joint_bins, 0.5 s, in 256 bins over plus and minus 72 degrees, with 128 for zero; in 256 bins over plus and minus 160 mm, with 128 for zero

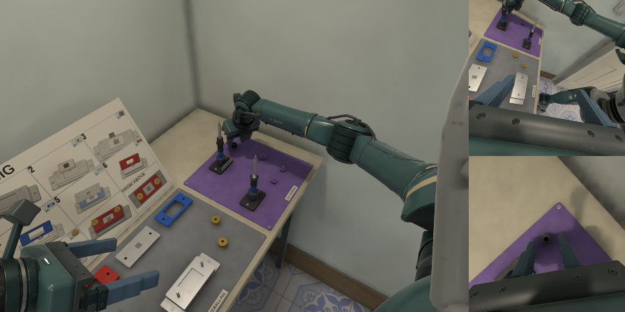R joints 59 45 -52 44 -125 65 -155, 613 -530 35, 32 -19 -93, -50 -87 1, 40. L joints 62 29 -44 92 -68 88 -29, 444 31 283, -27 -79 -55, -94 11 31, 110. Torso joints 399. Base. Camera 196 122 693, 40 -61 -69, -84 -54 0

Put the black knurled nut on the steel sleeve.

130 123 128 117 128 123 123 92 128 128 128 128 128 128 128 255 128 128 128 128
